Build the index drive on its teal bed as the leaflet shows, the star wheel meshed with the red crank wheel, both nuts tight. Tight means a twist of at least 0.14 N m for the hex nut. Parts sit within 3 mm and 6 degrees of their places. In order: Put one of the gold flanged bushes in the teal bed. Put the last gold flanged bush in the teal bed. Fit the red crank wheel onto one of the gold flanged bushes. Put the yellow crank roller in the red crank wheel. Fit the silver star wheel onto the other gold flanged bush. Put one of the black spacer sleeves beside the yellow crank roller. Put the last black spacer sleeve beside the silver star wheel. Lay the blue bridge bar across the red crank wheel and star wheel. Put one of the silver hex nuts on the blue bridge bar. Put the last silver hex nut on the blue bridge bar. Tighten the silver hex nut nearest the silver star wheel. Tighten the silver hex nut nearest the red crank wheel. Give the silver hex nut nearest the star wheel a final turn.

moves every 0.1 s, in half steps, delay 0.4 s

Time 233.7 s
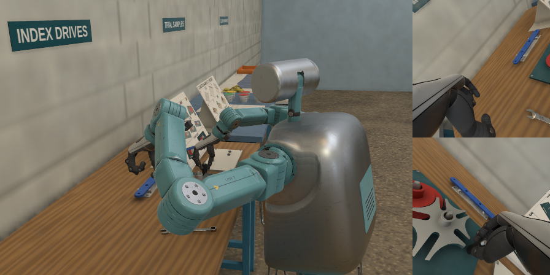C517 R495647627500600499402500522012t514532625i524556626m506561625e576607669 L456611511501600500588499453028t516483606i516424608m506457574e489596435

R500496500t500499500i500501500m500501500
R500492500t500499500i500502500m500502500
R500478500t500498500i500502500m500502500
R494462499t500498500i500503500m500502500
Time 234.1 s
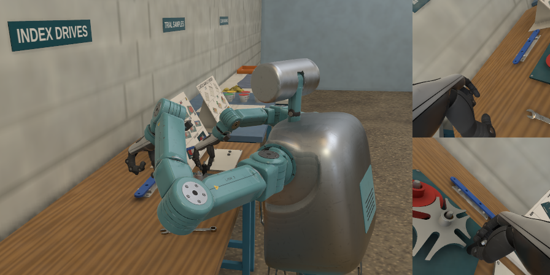C517 R495647627500600499402500522012t515532625i524556626m506561625e576607669 L456611511501600500588499453028t516483606i516424608m506457574e489596435

R471450495t500495500i500507500m500505500e466468490
R442450488t501491500i500514500m500510500
R407470482503500499500t501487500i500517500m500515500
R382496477t501484500i500518500m500517500
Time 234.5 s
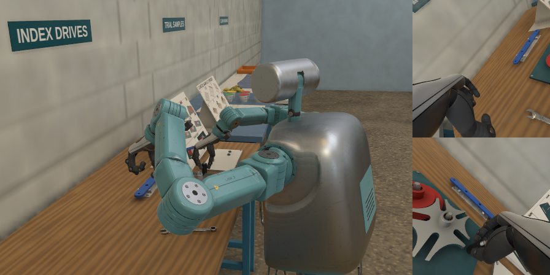C517 R495645627500600499402500522016t514530625i524558626m506563625e576606669 L456611511501600500588499453028t516483606i516424608m506457574e489596435

R374518475i500513500
R375530473m500506500
R377532474
R387530477e421504421
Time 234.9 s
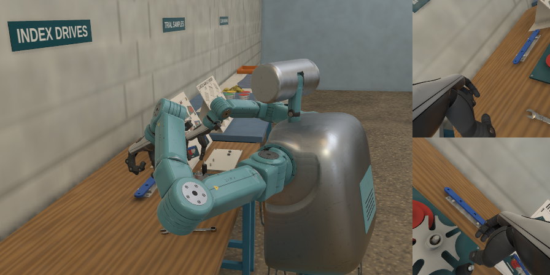C517 R483636624500600499402500522036t515521625i524571626m506573625e564601664 L456611511501600500588499453028t516483606i516424608m506457574e489596435

R415524484
R446516490502500504500
R474508497
R491504500
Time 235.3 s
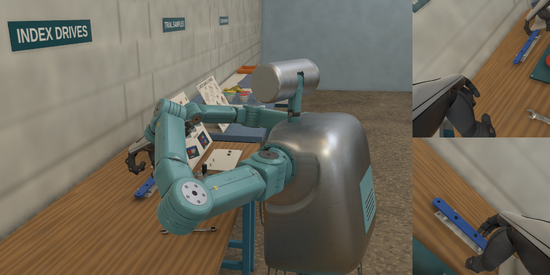C517 R456641618501600499402501522059t515510625i524584626m506584625e543603649 L456611511501600500588499453028t516483606i516424608m506457574e489596435

hold
hold
hold
hold
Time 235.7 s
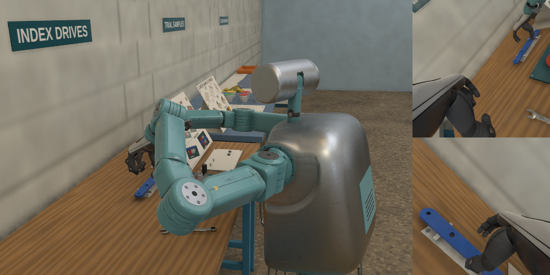C517 R443644616501600500402500522060t515510625i524584626m506584625e535603638 L456611511501600500588499453028t516483606i516424608m506457574e489596435

hold
R499510497500502500500t500506500i500497500m500495500
R500524496
R500540496i500497500m500495500
R499548497t500504500i500496500m500495500
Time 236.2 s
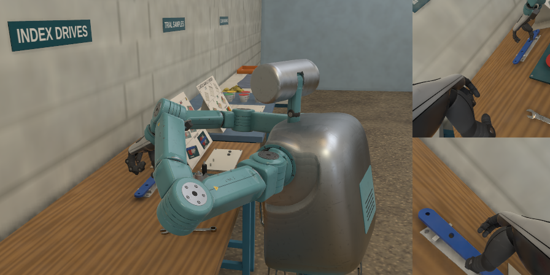C517 R443644616500600500402500522060t515510625i524584626m506584625e535603638 L456611511501600500588499453028t516483606i516424608m506457574e489596435

R498540499t500504500i500495500m500495500
R500526500t500504500i500495500m500495500
R500512500t500504500i500494500m500495500
Rt500504500i500493500m500495500
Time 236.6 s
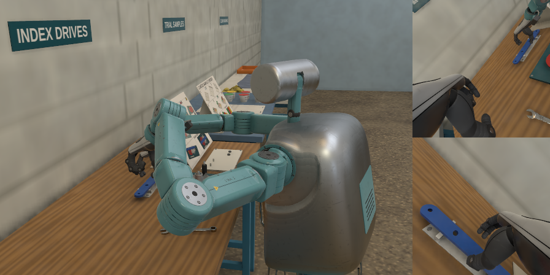C517 R443651615500600500403500522050t515515625i524581626m506579625e534606638 L456611511501600500588499453028t516483606i516424608m506457574e489596435

Rt500504500i500493500m500495500
Rt500505500i500493500m500495500
Rt500500499i500492500m500495500
Ri500492500m500495500
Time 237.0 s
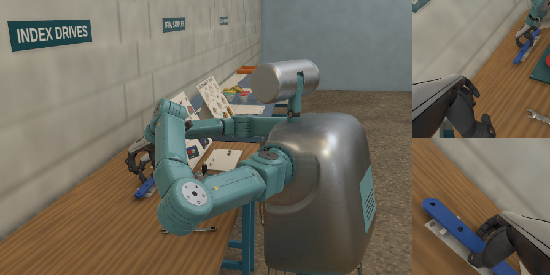C517 R443655615500600500403500522039t516519625i524574626m506573625e535609638 L456611511501600500588499453028t516483606i516424608m506457574e489596435

Rt500507499i499495499m500498499
Rt501520496i498494497m500495497
Rt502530492i498490496m500492496
Rt503529491i498487495m500490495
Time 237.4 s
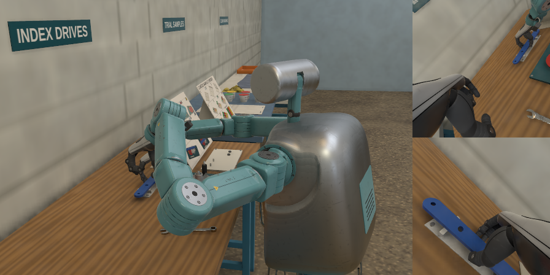C517 R443655615500600500403500522032t515521625i524567626m506568626e535609638 L456611511501600500588499453028t516483606i516424608m506457574e489596435

Rt503527492i498485496m500488496
hold
R500498500m499488496
R500490500
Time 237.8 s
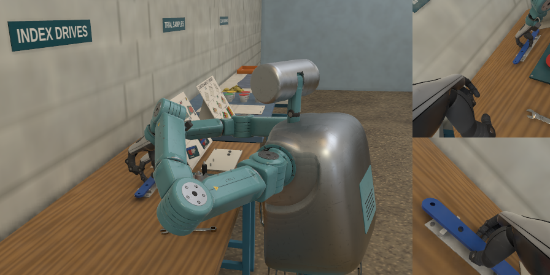C517 R443656615500600500403500522028t515524624i524567626m506567625e535609638 L456611511501600500588499453028t516483606i516424608m506457574e489596435

R503476499
R506460497
R516450493
R541444480498500499500e519468527
R571448469e532470541
R593452461e538476547
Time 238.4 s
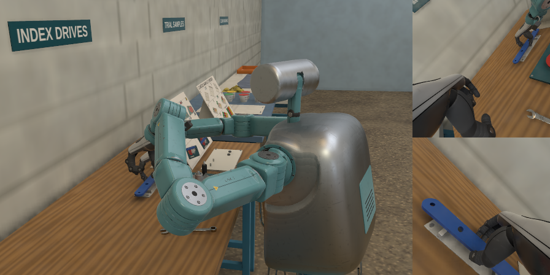C517 R443653615500600500403500522028t515523624i524566626m506567625e535608638 L456611511501600500588499453028t516483606i516424608m506457574e489596435

R604458455e536478541
R607462453e535480536
R608468451e527480525
R600482453e521486519
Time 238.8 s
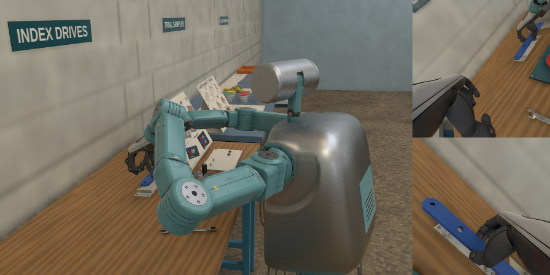C517 R452642611500600500403500522028t515523624i524566626m506567625e538602644 L456611511501600500588499453028t516483606i516424608m506457574e489596435

R584496461
R554512478
R525522489
R507516495
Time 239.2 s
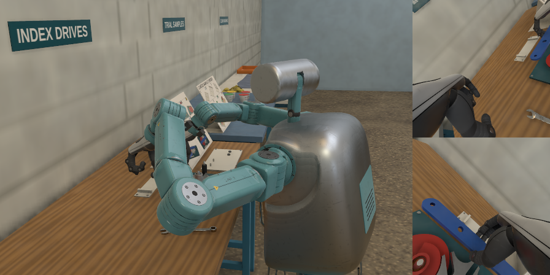C517 R475634601499600500403499523028t515523624i524566626m506567625e546598652 L456611511501600500588499453028t516483606i516424608m506457574e489596435

hold
R500500500
hold
hold
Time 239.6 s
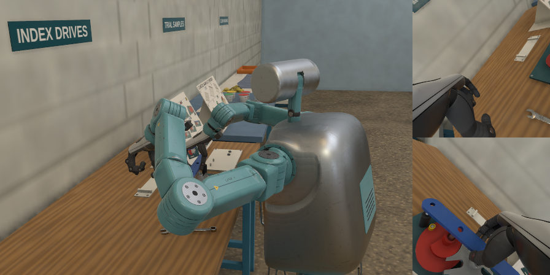C517 R487636596499600500403500523028t515523624i524566626m506567625e548599654 L456611511501600500588499453028t516483606i516424608m506457574e489596435

R500498500
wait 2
R500502500
R500508500501502498500
R501512498499502497500
R501514498
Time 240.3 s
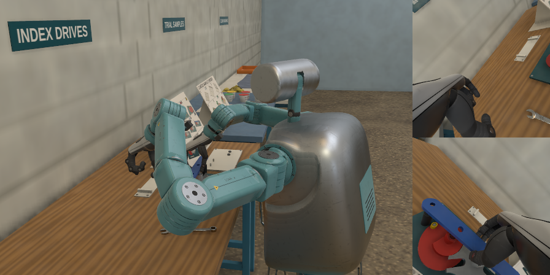C517 R487637596500600500403500523028t515523624i524566626m506567625e548599654 L456611511501600500588499453028t516483606i516424608m506457574e489596435

R500514500
R500512500
R500512500
R500512500
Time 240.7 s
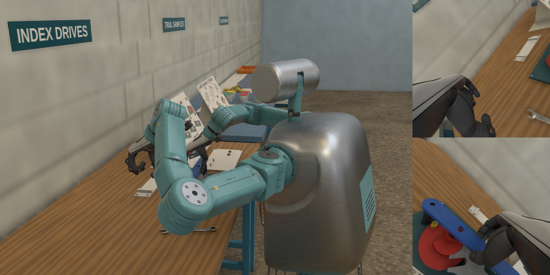C517 R488639596501600500403501523028t515523624i524566626m506567625e548600653 L456611511501600500588499453028t516483606i516424608m506457574e489596435

R500512500
R500508500
R500504500
hold
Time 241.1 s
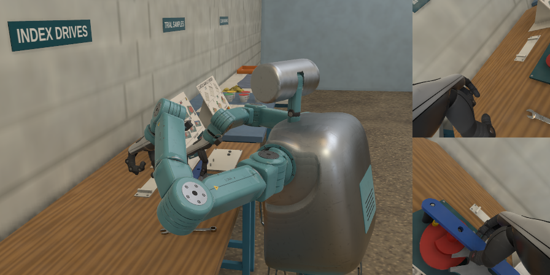C517 R488642595501600499403501523028t515523624i524566626m506567625e548602653 L456611511501600500588499453028t516483606i516424608m506457574e489596435

hold
Rt502514497i499493498m500494498
R500500500t499500500i500499500m500499500
R500498500t500499500i500501500m500501500
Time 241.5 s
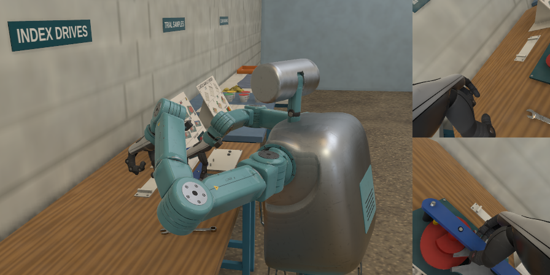C517 R487644595501600499403501523028t515523624i524566626m506567625e548603653 L456611511501600500588499453028t516483606i516424608m506457574e489596435

R500494500t500499500i500502500m500502500
R502484501t500499500i500502500m500502500
R502472505t500498500i500503500m500503500
R508460523t500493500i500510500m500508500
R513454537t500492500i500511499m500509500
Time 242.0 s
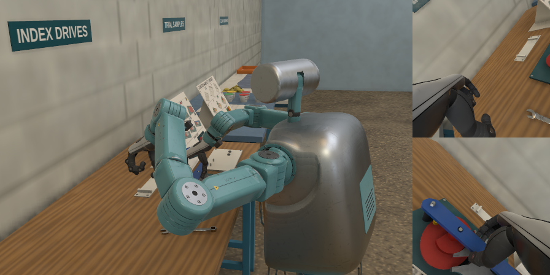C517 R487643595501600499403501523032t515521625i524568626m506568625e548603653 L456611511501600500588499453028t516483606i516424608m506457574e489596435

R513464537t500495500i500508499m500507500
R510478527
R505490515i500501500e512488507
Ri500499500
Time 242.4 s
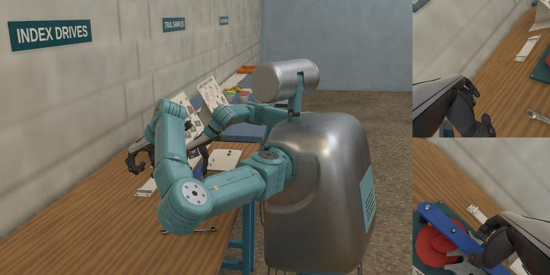C517 R489636599501600499403501523042t515517625i524575626m506574625e549600655 L456611511501600500588499453028t516483606i516424608m506457574e489596435

hold
hold
Ri499501500
Rt500494501i498508502m499489495
